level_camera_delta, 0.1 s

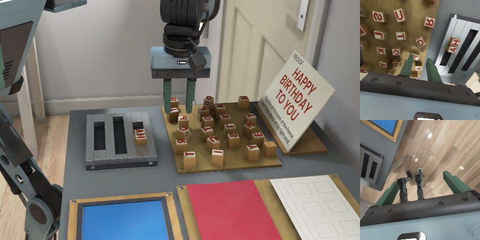R -301 299 564, 0 100 0, -59 0 -81, 110. L 12 435 797, 0 100 0, -99 0 -12, 32. Base. Camera 493, 2 51 86, 100 -4 0

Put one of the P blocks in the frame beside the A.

R500500500 L512506508500501500500 B500500500
